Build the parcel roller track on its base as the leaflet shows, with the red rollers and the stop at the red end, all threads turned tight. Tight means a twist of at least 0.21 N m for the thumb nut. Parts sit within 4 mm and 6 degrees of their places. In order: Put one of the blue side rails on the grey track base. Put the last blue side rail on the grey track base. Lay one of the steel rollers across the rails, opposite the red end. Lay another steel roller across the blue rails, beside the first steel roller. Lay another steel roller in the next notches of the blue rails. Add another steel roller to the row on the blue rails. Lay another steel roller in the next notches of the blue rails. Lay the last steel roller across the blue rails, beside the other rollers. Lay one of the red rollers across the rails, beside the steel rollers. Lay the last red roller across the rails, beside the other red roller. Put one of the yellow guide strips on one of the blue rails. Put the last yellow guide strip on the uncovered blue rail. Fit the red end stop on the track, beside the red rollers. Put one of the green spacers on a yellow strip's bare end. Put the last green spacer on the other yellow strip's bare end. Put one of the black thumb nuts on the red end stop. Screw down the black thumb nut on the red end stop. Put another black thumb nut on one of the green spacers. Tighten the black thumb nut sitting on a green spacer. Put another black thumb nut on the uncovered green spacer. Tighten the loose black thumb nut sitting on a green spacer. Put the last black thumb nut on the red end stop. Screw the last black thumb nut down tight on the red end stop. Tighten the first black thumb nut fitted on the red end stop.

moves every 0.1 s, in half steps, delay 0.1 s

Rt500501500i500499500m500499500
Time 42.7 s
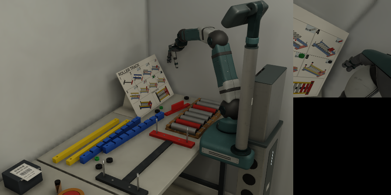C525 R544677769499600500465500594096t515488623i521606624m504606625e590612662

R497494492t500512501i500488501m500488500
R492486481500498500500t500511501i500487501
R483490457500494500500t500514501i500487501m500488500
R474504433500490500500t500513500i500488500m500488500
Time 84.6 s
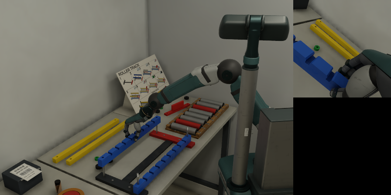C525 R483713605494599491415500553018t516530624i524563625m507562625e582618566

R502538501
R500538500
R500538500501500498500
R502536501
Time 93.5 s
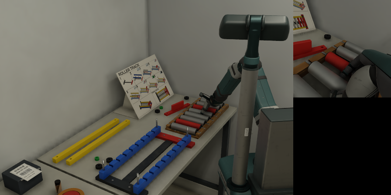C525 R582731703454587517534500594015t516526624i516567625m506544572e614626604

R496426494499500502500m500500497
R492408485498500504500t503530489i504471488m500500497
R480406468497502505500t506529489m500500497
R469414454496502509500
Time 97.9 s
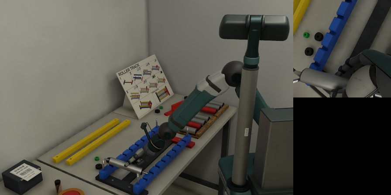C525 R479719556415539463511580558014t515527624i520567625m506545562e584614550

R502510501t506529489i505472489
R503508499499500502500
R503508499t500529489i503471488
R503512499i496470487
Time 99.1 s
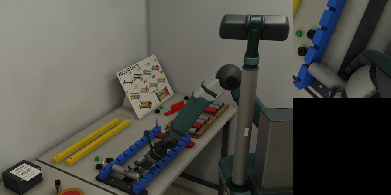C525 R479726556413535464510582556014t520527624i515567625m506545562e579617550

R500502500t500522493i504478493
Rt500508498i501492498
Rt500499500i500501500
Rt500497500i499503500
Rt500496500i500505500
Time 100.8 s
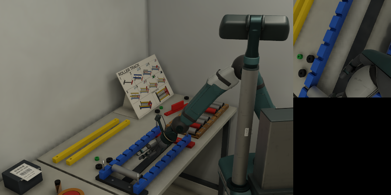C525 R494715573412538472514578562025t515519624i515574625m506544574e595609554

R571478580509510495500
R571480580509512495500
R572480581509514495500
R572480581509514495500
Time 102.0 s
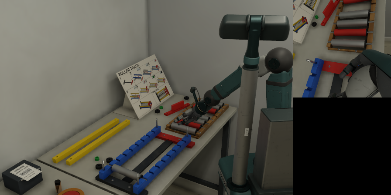C525 R541701622414551505541563566025t515519624i515574625m506544574e624602550

R587478568506516492500
R590478567506518492500
R592478563506518492500
R594478558504516491500
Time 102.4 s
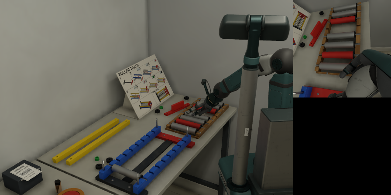C525 R559696636418555517552558563025t515519624i515574625m506544574e627602546

R597478552504516491500
R602478546504516491500
R603480540502516490500
R605478534502518490500
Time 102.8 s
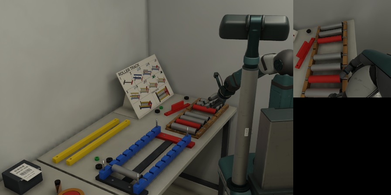C525 R579692647425560528563552558025t515519624i515574625m506544574e629602542

R608478529502518490500
R610480521502518490500
R609480512500518491500
R610482506500518491500
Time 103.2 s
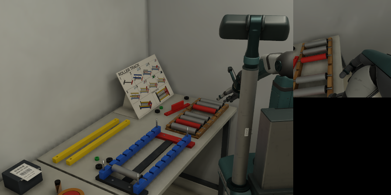C525 R602687653433564538573547550025t515519624i515574625m506544574e628603538

R613484505500518491500
R613490505500518491500
R612500506500518491500
R608516505500518491500
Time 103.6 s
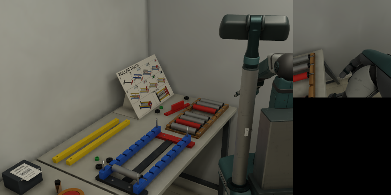C525 R625684654443568546582542539025t515519624i515574625m506544574e626603535

R594542502499516493500
R574562502498512495500
R548564501
R525554499499504497500
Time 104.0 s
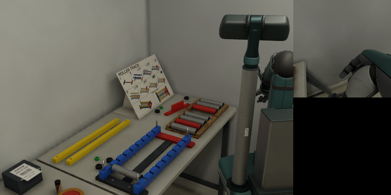C525 R643692655451571551587538530025t515519624i515574625m506544574e626602542

R512530499
hold
hold
hold
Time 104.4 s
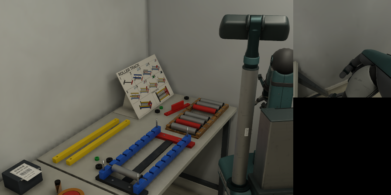C525 R646700654453572551588538528025t515519624i515574625m506544574e627602547

B499500501
R500500500 B491500510
B477499526
B462498545
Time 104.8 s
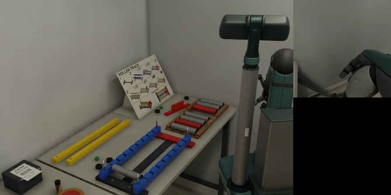C525 R646700654453572551588538529025t515519624i515574625m506544574e627602545

R498496495 B451497557
B447497560
R500500500500500500500 B449497558
B456498549
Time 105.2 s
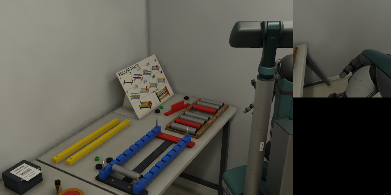C525 R629700635445572543583538542025t515519624i515574625m506544574e628602526

B469498535
B486499518
B503499509
R500502504 B519499514
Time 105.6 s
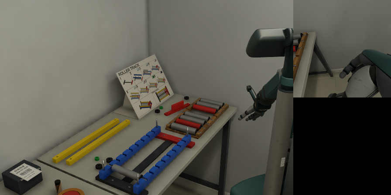C525 R619699620441572537577538551025t515519624i515574625m506544574e630602512

B533500530
B544501545
R497502501 B552502554
B557502558
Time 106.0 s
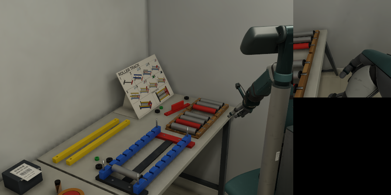C525 R605699631438572532573538557025t515519624i515574625m506544574e624602523

R497500501 B558503559
B555502557
B549502549
B538501539
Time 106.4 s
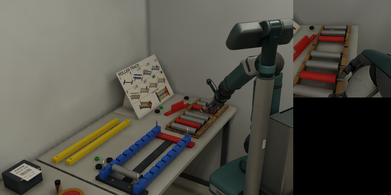C525 R571700647433572520562538569025t515519624i515574625m506544574e610602544

B525501527
R504498497 B511500512
hold
hold
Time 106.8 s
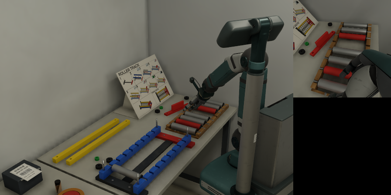C525 R554700652432572514555538574025t515519624i515574625m506544574e601602553

R500500500
hold
hold
hold
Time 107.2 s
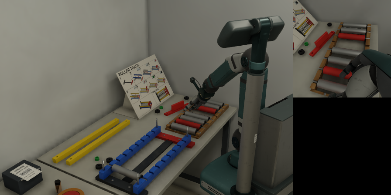C525 R555700652432572515556538574025t515519624i515574625m506544574e602602553

hold
R499494502504496497500t500503500i501498500
R497494505507492494500t500507499i501494499m500500499
R493516510512484493500t500503500i500498500m499500500
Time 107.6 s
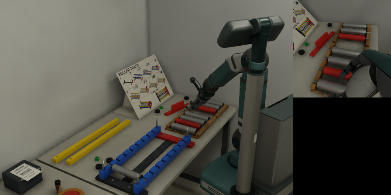C525 R555699652432572515555537575025t515519624i515574625m506544574e602602553

R491542514519478489500t500507499i500494499m500500498
R490556517522476486500t500498501i500502501m500500501
R491558515523474484500t500497500
R489558515523476484500
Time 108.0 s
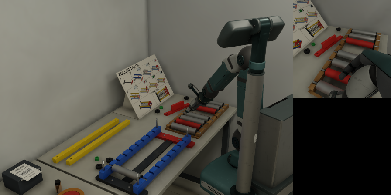C525 R554707655436576514545522586016t516525624i516569625m506544573e599603560

R490556513522478486500
R493552510517482488500
R496542509513488491500
R497524505
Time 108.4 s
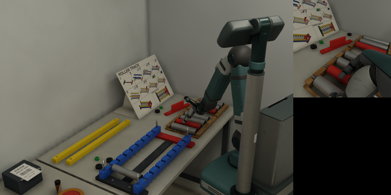C525 R552719658443581516531504595022t515521624i516572626m506544574e593605574

hold
hold
hold
R501518498
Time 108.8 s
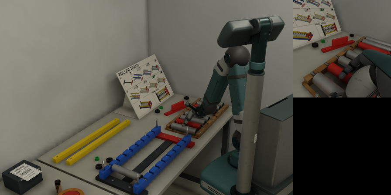C525 R551722659444581517529500596022t515521624i516572626m506544574e592607578

R502534496
R503540499
R502536501
R500522500
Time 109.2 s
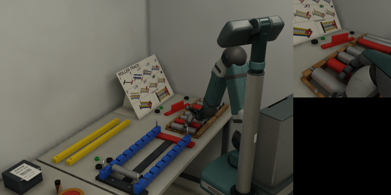C525 R552728658444581517529500596022t515521624i516572626m506544574e590609584

hold
hold
hold
hold
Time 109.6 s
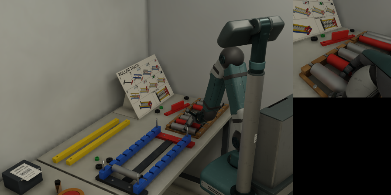C525 R552731658444581517529500596022t515521624i516572626m506544574e589610586

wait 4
Rt500505500i500495500
hold
Rt500505500i500495500
Rt499500500i500498499
Rt500511498i501487497m500500498
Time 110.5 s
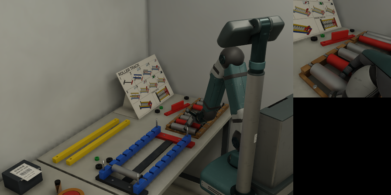C525 R552731658444581517529500596018t515524624i516570626m506544574e589610586

R500502500t502523493i503477492m500500497
Rt503531489i504470488
Rm500500497
R498488499i504471489m500500497
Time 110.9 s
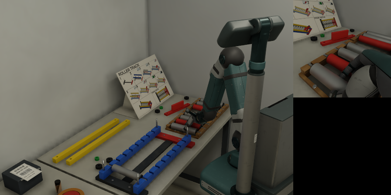C525 R552731658444581517529500596015t516525624i516567625m506544572e589610587

R499466497m500500497
R497438496m500500497
R491414491499500502500
R477406483497500507500m500500497
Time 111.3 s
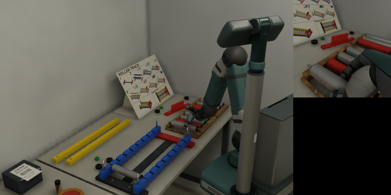C525 R552724658444581517529500596014t515527624i515567625m506544568e591607579

R464410469493500510500
R446428455491498515500i505470488m500500497
R430452443488498521500
R422478436485498522500
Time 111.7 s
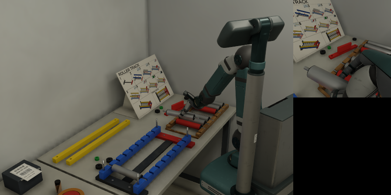C525 R544705651438577513529507596014t514527624i515567625m506544565e598603560

R417498432483496521500m500501498
R417510428481496522500
R418516426479498521500
R421518423477498520500
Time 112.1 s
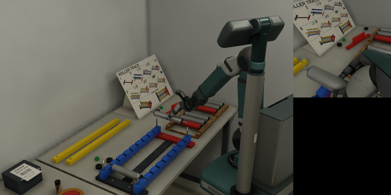C525 R527703637426567503525523594014t514527624i515567625m506545563e599602556

R426518418478496518500
R431518412479496517500
R434518409477496516500
R440518407475498515500
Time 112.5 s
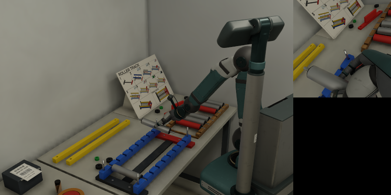C525 R511706620418556492519540590014t514527624i515567625m506545563e595603558

R444518403473498514500
R450518399474496512500
R456518397475496510500
R459518399474496508500
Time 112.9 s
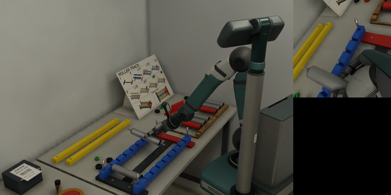C525 R499710600413545482513558581014t514527624i515567625m506545563e591603558

R461518400475496506500
R464520403478496505500t506528490
R468522409479496503500
R472524423481498502500
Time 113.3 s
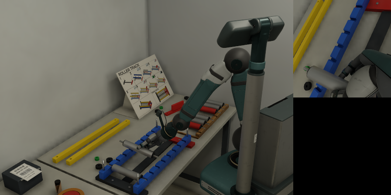C525 R491713580411536472508572569014t514527624i515567625m506545563e586604557

R477526441486498502500
R486522460491498500500
R496512480
hold
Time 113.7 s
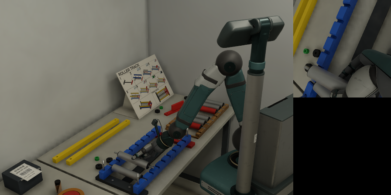C525 R486718567411532468506579561014t515527624i515567625m506545563e578606556

hold
hold
hold
R500498500495504496500
R498496499491508491500
